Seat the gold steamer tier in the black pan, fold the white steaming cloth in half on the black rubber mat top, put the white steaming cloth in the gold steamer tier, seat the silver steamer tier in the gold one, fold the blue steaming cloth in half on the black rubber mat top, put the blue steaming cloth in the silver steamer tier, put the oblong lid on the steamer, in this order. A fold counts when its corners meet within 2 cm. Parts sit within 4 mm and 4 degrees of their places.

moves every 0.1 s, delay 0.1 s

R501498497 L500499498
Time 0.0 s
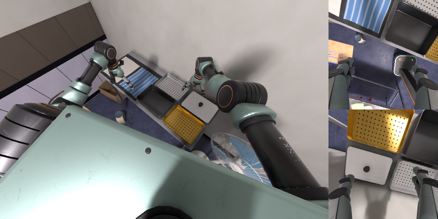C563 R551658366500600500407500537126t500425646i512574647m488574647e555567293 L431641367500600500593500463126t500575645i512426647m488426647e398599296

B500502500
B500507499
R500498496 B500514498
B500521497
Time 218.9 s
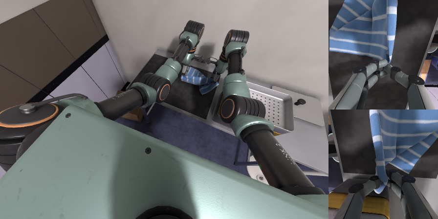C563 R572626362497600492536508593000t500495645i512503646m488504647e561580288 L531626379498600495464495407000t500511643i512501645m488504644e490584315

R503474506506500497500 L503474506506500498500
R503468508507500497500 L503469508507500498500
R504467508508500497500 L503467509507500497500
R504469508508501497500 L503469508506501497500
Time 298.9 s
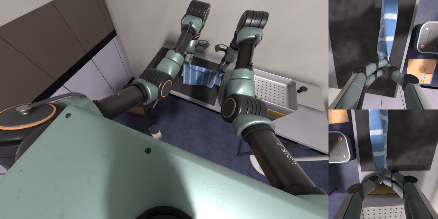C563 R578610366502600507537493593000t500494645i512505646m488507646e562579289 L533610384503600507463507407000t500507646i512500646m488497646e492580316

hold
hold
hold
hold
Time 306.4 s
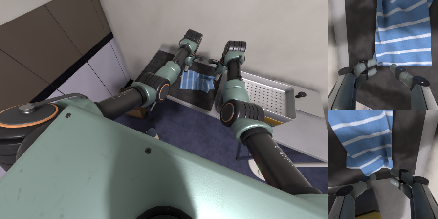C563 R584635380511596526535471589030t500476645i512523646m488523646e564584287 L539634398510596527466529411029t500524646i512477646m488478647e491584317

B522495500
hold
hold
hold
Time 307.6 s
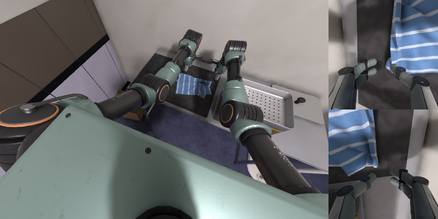C563 R584634380511596527535471589030t500476645i512523646m488523646e563584286 L539634398511596527466529411029t500524646i512477646m488478647e490585315

L496510498
L493516497
L491520496
L493519496
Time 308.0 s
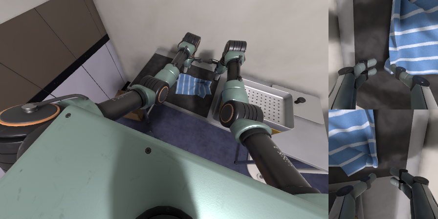C563 R584634380511596527535471589030t500476645i512523646m488523646e563584286 L537640397510596527466529411029t500524646i512477646m488478647e488589313

L496515497
L498511499
L499510499
L499507498
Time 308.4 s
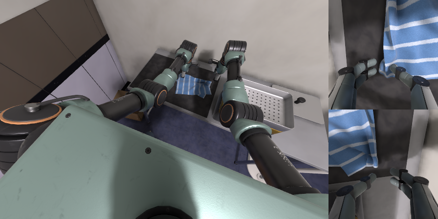C563 R584634380511596527535471589030t500476645i512523646m488523646e563584286 L536646397510596527466529411029t500524646i512477646m488478647e487590313

L499503498
L499501499
hold
hold
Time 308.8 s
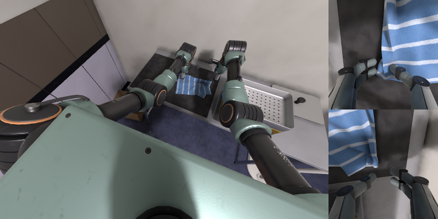C563 R584634380511596527535471589030t500476645i512523646m488523646e563584286 L536648397510596527466529411029t500524646i512477646m488478647e487590313

hold
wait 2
L500499500502501500500
L502499505505501499500
L503499508506501497500
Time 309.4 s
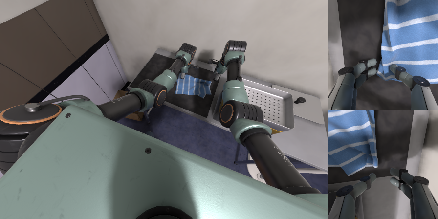C563 R584634380511596527535471589030t500476645i512523646m488523646e563584286 L536648398511595530465532412029t500524646i512477646m488478647e487591313

L503499508506500497500
L503499509507500497500
L504498509507500497500
L503498509507500497500
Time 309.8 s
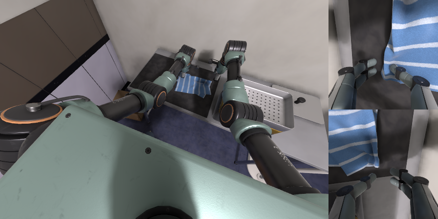C563 R584634380511596527535471589030t500476645i512523646m488523646e563584286 L538648403516591539467542416029t500524646i512477646m488478647e487592312

L503499509507500498500
L502499506506500498500
L501499502
hold
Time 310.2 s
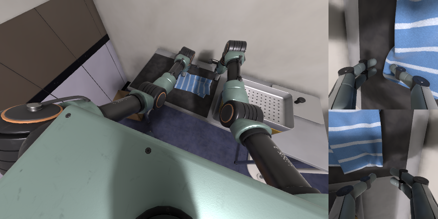C563 R584634380511596527535471589030t500476645i512523646m488523646e563584286 L539648406518587546468549419029t500523645i512477646m488478647e487593312

L499500499
hold
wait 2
L499495499
L499491499t500501500
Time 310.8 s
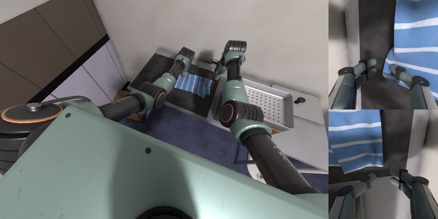C563 R584634380511596527535471589030t500476645i512523646m488523646e563584286 L539648406518587546468549419029t500523645i512477646m488478647e486593312

L499485497499500500500
L498481495498500501500
L495481490494500503500
L491483484490500504500
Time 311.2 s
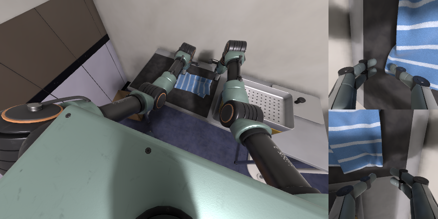C563 R584634380511596527535471589030t500476645i512523646m488523646e563584286 L538641404516589542467545417029t500524645i512477646m488478647e487592311

L488487480488500505500
L488490480487499505500
L490492483489499504500
L493495489493500503500
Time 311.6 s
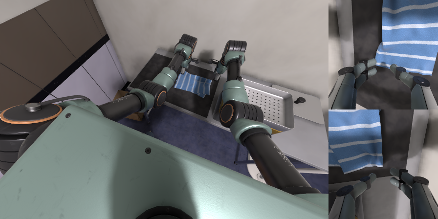C563 R584634380511596527535471589030t500476645i512523646m488523646e563584286 L533637396510596526465528410029t500524645i512477646m488478647e487591313

L497497494
L499498497
hold
hold
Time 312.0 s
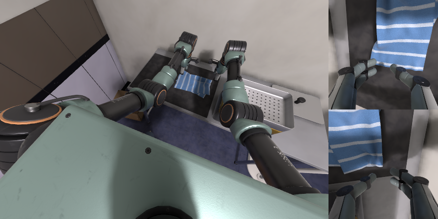C563 R584634380511596527535471589030t500476645i512523646m488523646e563584286 L533636395509597523465525410029t500524645i512477646m488478647e487590313

L504505497499500500500
L508511495
L510516494499500501500
L510519494499500501500
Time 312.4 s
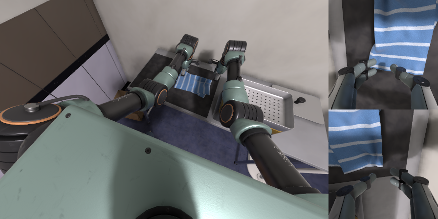C563 R584634380511596527535471589030t500476645i512523646m488523646e563584286 L536641393508597521464523409029t500524645i512477646m488478647e488589313

L506516495
L501513497
L499510498
L499506499
